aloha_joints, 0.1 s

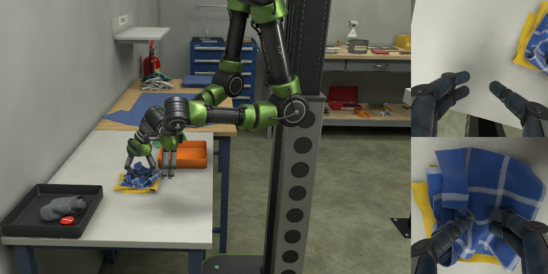R joints -40 3 80 -27 -52 -136, 450 37 25, -1 0 -100, -99 -11 1, 24, tips 0 -21 146, 12 20 147, -12 20 146. L joints 14 -25 123 42 -91 90, 336 207 133, 12 0 -99, 24 -97 3, 26, tips 0 22 146, 12 -22 147, -12 -21 147. Torso joints 760. Base. Camera 206 1303 686, 0 -93 -37, -100 -1 1
[0.250, -0.441, 2.139, 0.727, -1.580, 1.569, 0.21, 0.000, 0.022, 0.146, 0.012, -0.022, 0.147, -0.012, -0.021, 0.147, -0.695, 0.050, 1.396, -0.469, -0.900, -2.366, 0.19, 0.000, -0.021, 0.146, 0.012, 0.020, 0.147, -0.012, 0.020, 0.146, 0.760, 0.000, 0.000, 0.000]

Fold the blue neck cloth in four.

[0.251, -0.441, 2.138, 0.727, -1.581, 1.569, 0.21, 0.000, 0.022, 0.145, 0.012, -0.021, 0.147, -0.012, -0.021, 0.147, -0.695, 0.051, 1.391, -0.470, -0.899, -2.361, 0.21, 0.000, -0.022, 0.146, 0.012, 0.022, 0.147, -0.012, 0.022, 0.147, 0.760, -0.008, 0.001, 0.000]
